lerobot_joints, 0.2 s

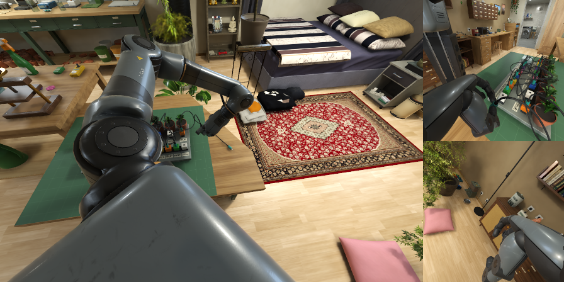R joints 135 94 -131 121 -90 106 -40, 391 -338 297, -1 0 -100, -20 -98 0, 28, tips 17 16 108, 27 77 109, 6 44 75, -13 40 67. L joints 71 74 -94 93 -81 108 58, 378 366 131, -10 57 -81, 97 24 5, 0, tips 17 -36 107, 25 -58 109, 6 -45 63, -14 -43 56. Torso joints 618. Base. Head 43 54. Camera 103 50 623, 42 40 -81, 68 -73 0
{"right_j1.pos": 134.8, "right_j2.pos": 94.0, "right_j3.pos": -131.0, "right_j4.pos": 121.4, "right_j5.pos": -90.3, "right_j6.pos": 105.9, "right_j7.pos": -40.0, "right_grip.pos": 29, "right_thumb_x.pos": 17.4, "right_thumb_y.pos": 16.3, "right_thumb_z.pos": 107.9, "right_index_x.pos": 26.7, "right_index_y.pos": 76.8, "right_index_z.pos": 108.7, "right_middle_x.pos": 5.6, "right_middle_y.pos": 44.0, "right_middle_z.pos": 74.8, "right_ring_x.pos": -13.1, "right_ring_y.pos": 40.1, "right_ring_z.pos": 66.7, "left_j1.pos": 71.4, "left_j2.pos": 74.1, "left_j3.pos": -94.1, "left_j4.pos": 92.7, "left_j5.pos": -81.3, "left_j6.pos": 107.8, "left_j7.pos": 58.0, "left_grip.pos": 0, "left_thumb_x.pos": 16.9, "left_thumb_y.pos": -35.5, "left_thumb_z.pos": 106.8, "left_index_x.pos": 24.9, "left_index_y.pos": -57.9, "left_index_z.pos": 108.7, "left_middle_x.pos": 5.6, "left_middle_y.pos": -44.7, "left_middle_z.pos": 62.8, "left_ring_x.pos": -13.6, "left_ring_y.pos": -43.1, "left_ring_z.pos": 55.8, "t1.pos": 617.9, "forward.pos": 0.0, "left.pos": 0.0, "turn_left.pos": 0.0, "pan.pos": 43.1, "tilt.pos": 54.5}

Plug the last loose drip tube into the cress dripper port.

{"right_j1.pos": 134.6, "right_j2.pos": 93.9, "right_j3.pos": -131.1, "right_j4.pos": 121.5, "right_j5.pos": -90.4, "right_j6.pos": 105.7, "right_j7.pos": -39.8, "right_grip.pos": 29, "right_thumb_x.pos": 17.5, "right_thumb_y.pos": 16.3, "right_thumb_z.pos": 108.2, "right_index_x.pos": 26.4, "right_index_y.pos": 76.8, "right_index_z.pos": 108.4, "right_middle_x.pos": 5.6, "right_middle_y.pos": 43.9, "right_middle_z.pos": 74.6, "right_ring_x.pos": -13.4, "right_ring_y.pos": 39.6, "right_ring_z.pos": 66.8, "left_j1.pos": 74.1, "left_j2.pos": 73.0, "left_j3.pos": -98.7, "left_j4.pos": 92.3, "left_j5.pos": -83.9, "left_j6.pos": 109.2, "left_j7.pos": 63.9, "left_grip.pos": 0, "left_thumb_x.pos": 18.4, "left_thumb_y.pos": -41.4, "left_thumb_z.pos": 104.4, "left_index_x.pos": 24.9, "left_index_y.pos": -51.0, "left_index_z.pos": 104.8, "left_middle_x.pos": 5.6, "left_middle_y.pos": -44.7, "left_middle_z.pos": 62.7, "left_ring_x.pos": -13.4, "left_ring_y.pos": -42.6, "left_ring_z.pos": 56.2, "t1.pos": 620.3, "forward.pos": 0.0, "left.pos": 0.0, "turn_left.pos": 0.0, "pan.pos": 43.1, "tilt.pos": 54.5}
